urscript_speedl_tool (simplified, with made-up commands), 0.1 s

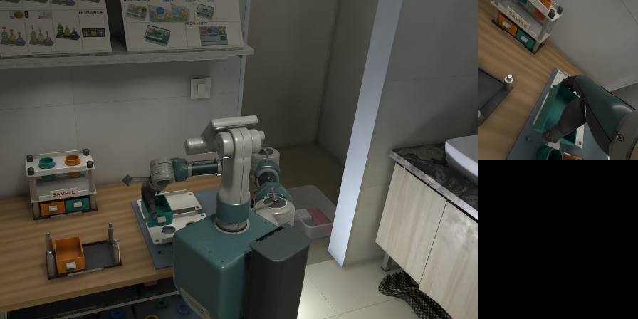R -235 936 1371, -1 100 0, -38 -1 92, 96, tips 15 -14 121, 21 111 121, 4 110 124, -13 110 120, -28 103 103. Base. Camera 1092, 4 47 88, 100 -7 0

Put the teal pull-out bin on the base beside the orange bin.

speedl(in_tool([0.218, -0.027, -0.030, 0.00, 0.00, 0.00]), a=5)
rq_move(4)
set_thumb([0.000, 0.000, 0.000])
set_index([0.000, 0.000, 0.000])
set_middle([0.000, 0.000, 0.000])
set_ring([0.000, 0.000, 0.000])
set_little([0.000, 0.000, 0.000])
set_base([0.000, 0.000, 0.00])
